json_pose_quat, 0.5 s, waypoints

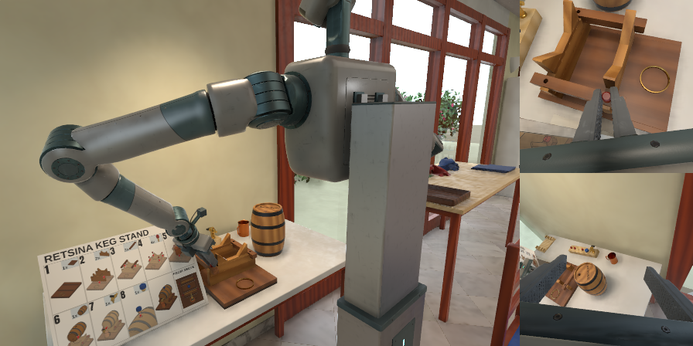R 409 -434 589, 60 54 -59, 36 -84 -40, 128. L 396 228 109, 24 -54 -81, -91 -41 0, 14. Base. Camera -463 671 636, 77 -60 -21, -62 -78 -3
{"right": {"position": [0.409, -0.434, 0.589], "rotation": [0.266, -0.887, -0.095, -0.366], "gripper": 0.128}, "left": {"position": [0.396, 0.228, 0.109], "rotation": [0.168, 0.798, -0.517, 0.260], "gripper": 0.014}, "base": [0.000, 0.000, 0.000]}

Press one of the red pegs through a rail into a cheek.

{"right": {"position": [0.411, -0.434, 0.589]}, "left": {"position": [0.397, 0.229, 0.107], "rotation": [0.163, 0.800, -0.517, 0.256], "gripper": 0.000}}
